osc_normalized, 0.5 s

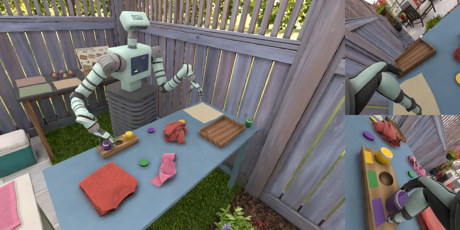R 257 -499 67, 0 0 -100, 94 34 0, 64, tips 12 0 105, 18 77 105, 3 78 106. L 476 187 208, 0 0 -100, -100 0 0, 81, tips 13 10 103, 18 -89 104, 3 -90 105. Base. Camera 986 -942 775, -45 72 -53, 83 55 4

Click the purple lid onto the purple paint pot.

[0.002, 0.003, 0.106, 0.000, 0.000, 0.000, -0.73, 0.003, -0.008, 0.000, 0.001, 0.018, 0.001, 0.000, 0.011, 0.000, 0.000, 0.000, 0.000, 0.000, 0.000, 0.000, -1.00, 0.000, 0.000, 0.000, 0.000, 0.000, 0.000, 0.000, 0.000, 0.000, 0.000, 0.000, 0.000]
